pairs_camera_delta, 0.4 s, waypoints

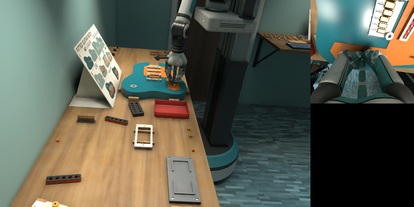R 95 -121 1336, -8 87 49, 68 -31 67, 9, tips 0 -12 147, 12 -4 147, 8 10 148, -7 10 148, -12 -4 148. Base. Camera 600, 7 -87 -49

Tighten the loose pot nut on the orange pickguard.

position x=-1 y=+2 z=+2 rotation rx=-1.3 ry=+14.9 rz=+8.4 grip=-9 thumb thumb_x=+0 thumb_y=+6 thumb_z=-3 index index_x=-9 index_y=+3 index_z=-5 middle middle_x=-6 middle_y=-8 middle_z=-5 ring ring_x=+6 ring_y=-8 ring_z=-5 little little_x=+10 little_y=+3 little_z=-5 | base forward=+0 left=+0 turn_left=+0.0
